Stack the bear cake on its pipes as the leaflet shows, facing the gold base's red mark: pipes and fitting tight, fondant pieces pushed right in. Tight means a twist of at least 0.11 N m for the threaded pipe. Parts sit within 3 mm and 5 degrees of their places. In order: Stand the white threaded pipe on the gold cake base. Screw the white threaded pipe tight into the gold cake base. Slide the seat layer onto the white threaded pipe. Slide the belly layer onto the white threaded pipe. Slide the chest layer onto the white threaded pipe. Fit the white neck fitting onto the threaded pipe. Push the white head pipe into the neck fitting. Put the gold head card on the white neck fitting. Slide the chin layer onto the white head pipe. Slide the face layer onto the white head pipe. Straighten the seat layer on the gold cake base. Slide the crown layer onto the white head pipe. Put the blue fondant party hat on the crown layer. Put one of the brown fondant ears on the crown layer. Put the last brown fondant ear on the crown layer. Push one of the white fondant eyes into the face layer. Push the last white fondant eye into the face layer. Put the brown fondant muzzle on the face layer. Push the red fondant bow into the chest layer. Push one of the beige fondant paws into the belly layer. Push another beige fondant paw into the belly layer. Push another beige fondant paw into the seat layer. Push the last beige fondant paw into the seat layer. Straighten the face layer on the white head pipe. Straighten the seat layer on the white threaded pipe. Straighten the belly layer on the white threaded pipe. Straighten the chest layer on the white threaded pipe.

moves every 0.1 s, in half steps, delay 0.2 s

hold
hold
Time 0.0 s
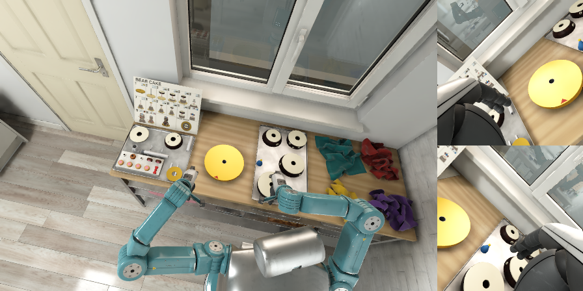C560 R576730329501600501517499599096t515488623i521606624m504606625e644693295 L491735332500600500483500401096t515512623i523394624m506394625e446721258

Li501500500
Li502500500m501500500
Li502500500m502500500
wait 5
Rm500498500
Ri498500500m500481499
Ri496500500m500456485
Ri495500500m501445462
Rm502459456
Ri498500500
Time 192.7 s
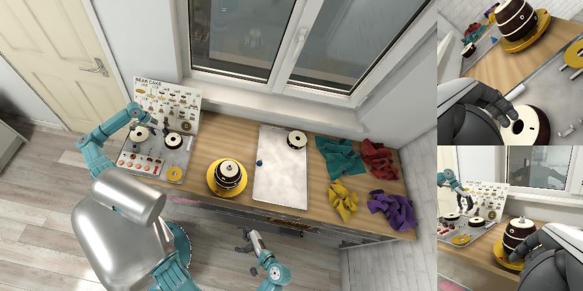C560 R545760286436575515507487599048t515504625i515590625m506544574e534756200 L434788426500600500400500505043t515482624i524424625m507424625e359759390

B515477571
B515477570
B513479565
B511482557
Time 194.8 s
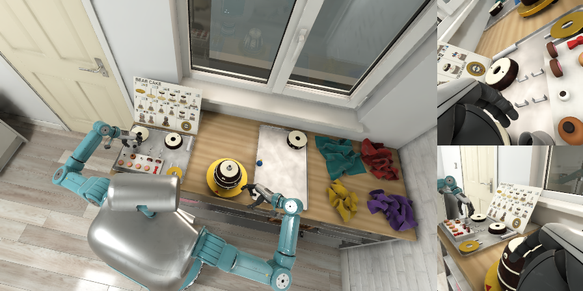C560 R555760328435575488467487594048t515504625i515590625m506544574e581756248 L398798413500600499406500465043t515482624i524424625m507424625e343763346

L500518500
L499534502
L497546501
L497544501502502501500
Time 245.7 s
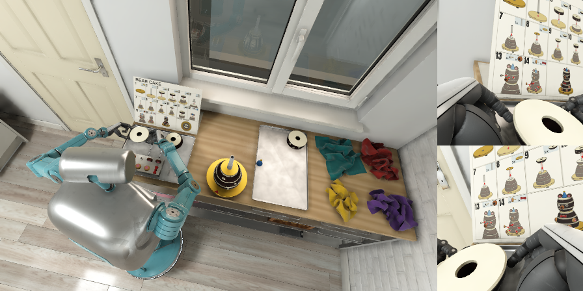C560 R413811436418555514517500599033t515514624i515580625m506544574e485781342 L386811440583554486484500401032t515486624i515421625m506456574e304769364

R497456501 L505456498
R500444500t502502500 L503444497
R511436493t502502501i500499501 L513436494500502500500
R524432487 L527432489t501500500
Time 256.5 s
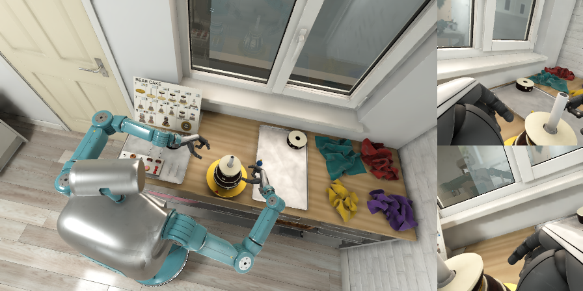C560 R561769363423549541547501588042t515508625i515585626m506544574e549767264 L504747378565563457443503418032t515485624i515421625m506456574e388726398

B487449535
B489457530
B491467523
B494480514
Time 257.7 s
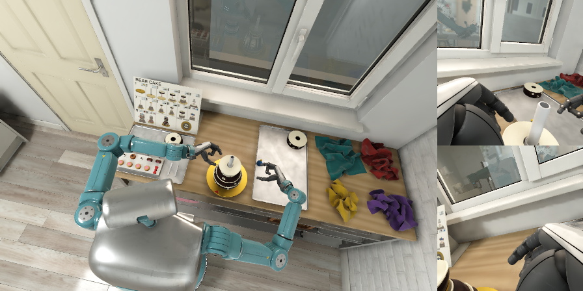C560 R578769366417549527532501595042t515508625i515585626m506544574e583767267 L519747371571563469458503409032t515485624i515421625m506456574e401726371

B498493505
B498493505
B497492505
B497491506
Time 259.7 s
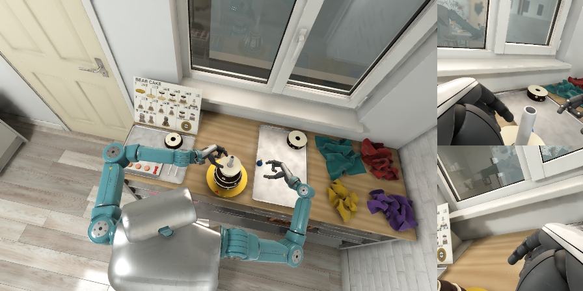C560 R586769369415549520523501597042t515508625i515585626m506544574e600767270 L527747369574563476466503406032t515485624i515421625m506456574e410726358

B499496503
B499497502
B499498501
hold
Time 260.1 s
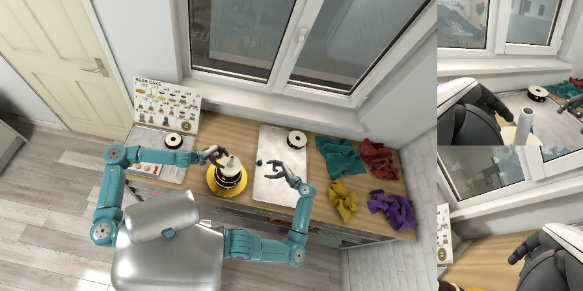C560 R587769370415549519522501598042t515508625i515585626m506544574e603767271 L528747369574563476467503406032t515485624i515421625m506456574e411726356

hold
B500499501
hold
hold
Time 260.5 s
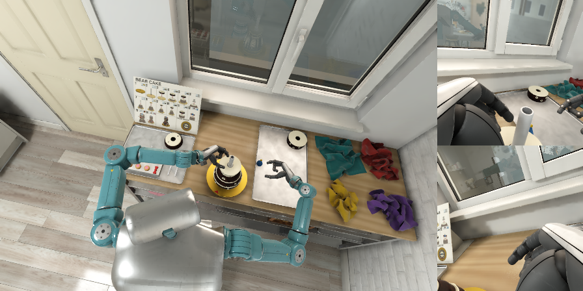C560 R587769369415549519522501598042t515508625i515585626m506544574e603767271 L528747368574563477467503405032t515485624i515421625m506456574e412726356

B500499501
B499498501
B499498501
B499498502
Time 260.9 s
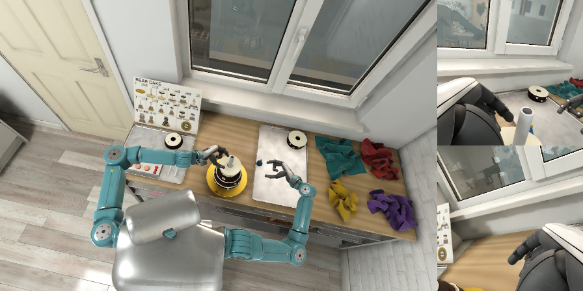C560 R587769370415549518521501598042t515508625i515585626m506544574e603767271 L528747369574563477468503405032t515485624i515421625m506456574e412726356

B499497502
B499497502
B499497502
B499497502
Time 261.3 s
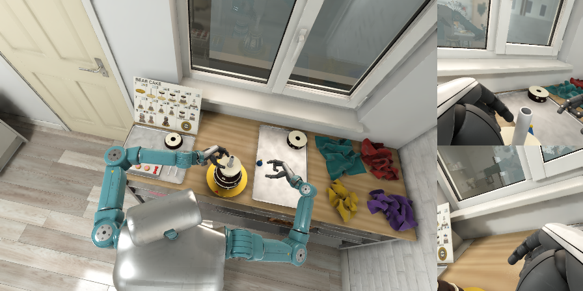C560 R588769370414549518521501598042t515508625i515585626m506544574e604767271 L529747368574563477468503405032t515485624i515421625m506456574e412726355

B499496502
B499496503
B499496503
B499496503
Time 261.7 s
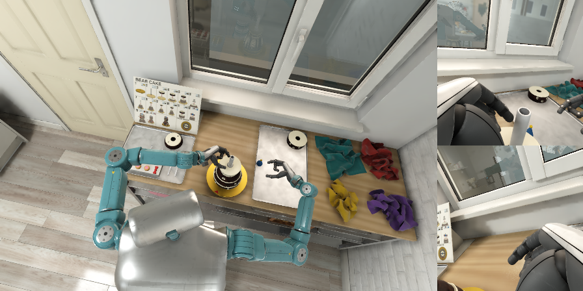C560 R589769370414549517520501598042t515508625i515585626m506544574e606767271 L530747368574563478469503405032t515485624i515421625m506456574e413726354

B499496503
B499495503
B499495503
B498495504
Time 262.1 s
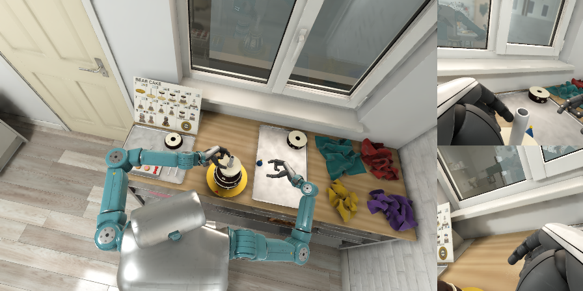C560 R590769370414549516519501598042t515508625i515585626m506544574e607767272 L530747368575563478470503405032t515485624i515421625m506456574e414726353

B498495504
B499495503
B499495503
B498495503
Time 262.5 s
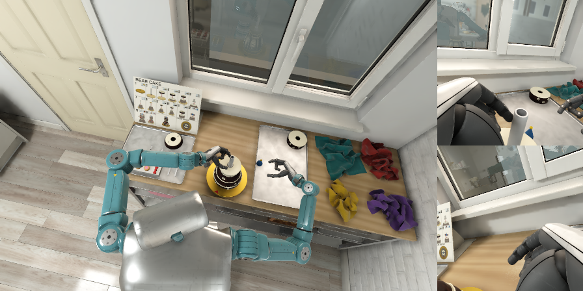C560 R590769371414549515518501598042t515508625i515585626m506544574e610767273 L531747368575563479471503404032t515485624i515420625m506456574e415726351

B498495504
B499495504
B499495503
B498495503
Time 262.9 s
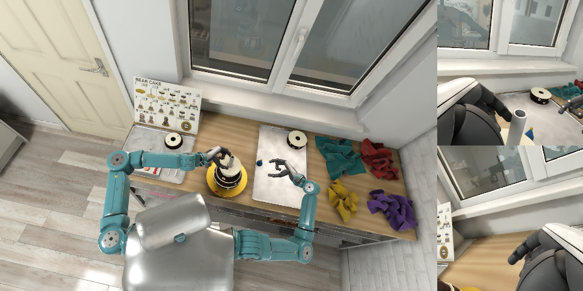C560 R591769371414549514517501599042t515508625i515585626m506544574e612767273 L532747368575563480472503404032t515485624i515420625m506456574e416726350

B498495503
Li501503500 B499495503
B499496503
Li501505500 B499496503
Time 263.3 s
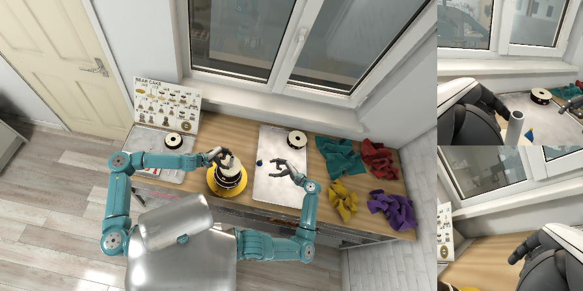C560 R593769372414549514516501599042t515508625i515585626m506544574e614767274 L533747368575563481473503404033t515485624i515418625m506456574e418726348

B499496503
Li501505501 B499496503
Li501506501 B498496503
B498496503
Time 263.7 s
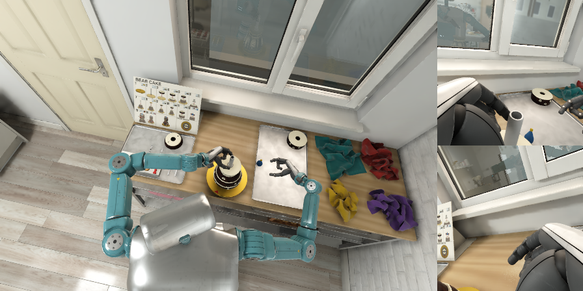C560 R593769372414549513515501599042t515508625i515585626m506544574e615767275 L534747368575563482474503403033t515485624i515418625m506456574e419726347

Li501507500 B499497502
B500497502
Li501508499 B500497502
Li501508499 B499498502
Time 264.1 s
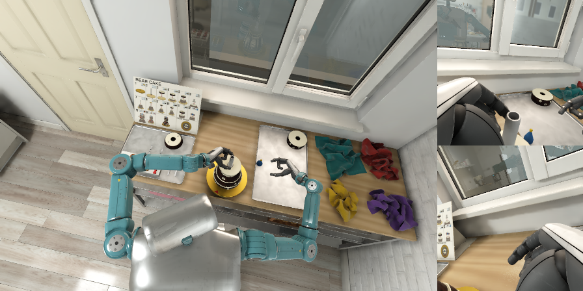C560 R594769372413549512514501599042t515508625i515585626m506544574e617767275 L535747368576563483475503403033t515485624i515418626m506456574e419726346

B499498501
Li500507499
Li500508499 B499498501
hold
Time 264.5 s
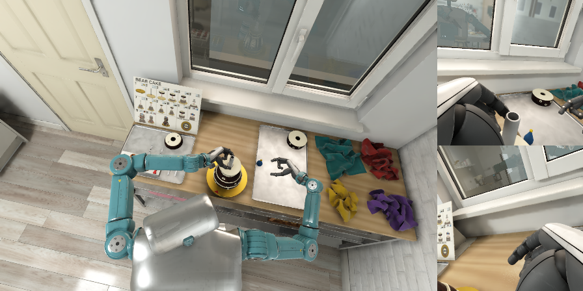C560 R594769373413549512514501599042t515508625i515585626m506544574e618767276 L535747368576563483476503403033t515485624i515419626m506456574e420726345

hold
hold
Li502509499
B500499501
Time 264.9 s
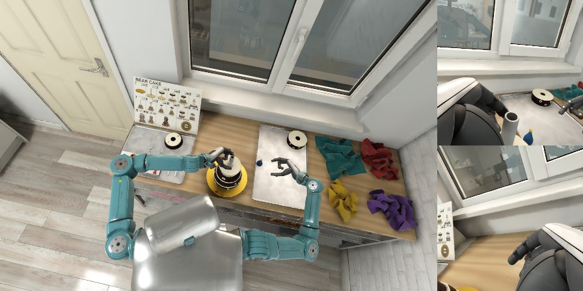C560 R595769373413549512514501599042t515508625i515585626m506544574e618767276 L536747368576563483476503403032t515485624i514420625m506456574e420726345

B500498502
B499497502
Li501508500 B499496502
Li501508500 B499496503
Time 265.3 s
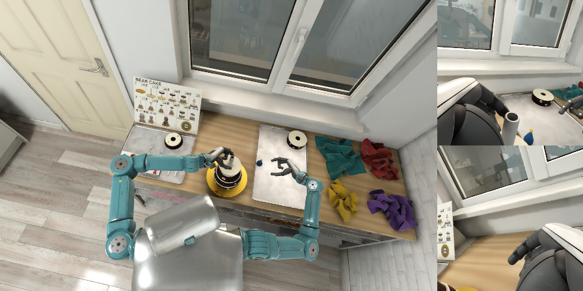C560 R595769373413549511513501599042t515508625i515585626m506544574e619767276 L536747368576563483476503403032t515485624i515421625m506456574e421726345

B498495504
B498494504
B498493505
B498492505
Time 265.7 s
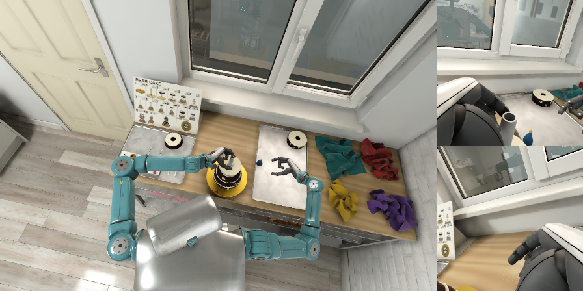C560 R596769373413549510512501599042t515508625i515585626m506544574e620767276 L537747367576563484477503403031t515485624i516421625m506456574e422726344

B498492506
Li500504500 B498492506
Li500502500 B497491506
Li499501500 B497490506
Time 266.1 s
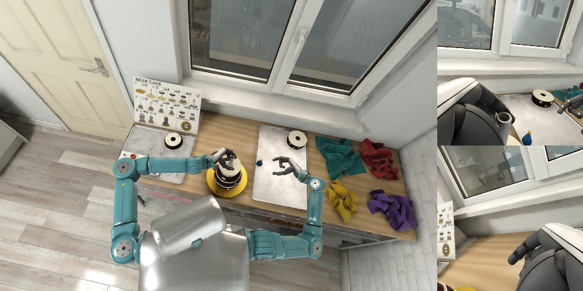C560 R597769374413549509511501599042t515508625i515585626m506544574e623767278 L539747367576563485478503402030t515485624i516425625m506456574e424726342

Li499500500 B497490507
B497490507
Li500499500 B497490506
Li500498500 B497490506
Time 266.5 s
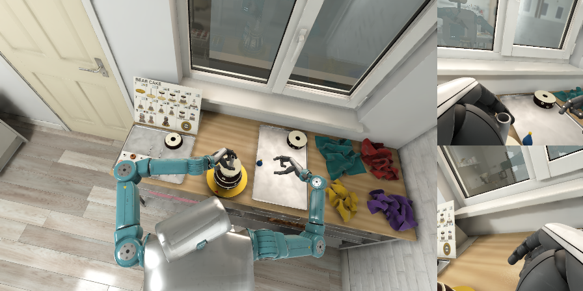C560 R599769375413549507509501600042t515508625i515585626m506544574e627767279 L540747367577563487481503402030t515485624i515425625m506456574e426726339

Li500497500 B497490507
Li500497500m499500502 B498491507
B498491506
B497491506
